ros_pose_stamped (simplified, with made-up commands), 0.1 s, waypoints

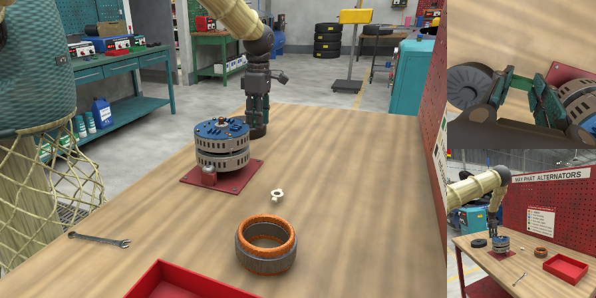R 812 -53 98, -1 -1 -100, -36 -93 1, 39. Camera 802 -954 424, -10 90 -42, 100 9 -4
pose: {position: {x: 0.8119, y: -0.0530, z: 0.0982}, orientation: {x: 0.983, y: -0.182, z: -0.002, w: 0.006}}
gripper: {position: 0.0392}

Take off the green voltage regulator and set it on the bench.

pose: {position: {x: 0.8175, y: -0.0471, z: 0.0714}, orientation: {x: 0.983, y: -0.182, z: -0.001, w: -0.001}}
gripper: {position: 0.0242}
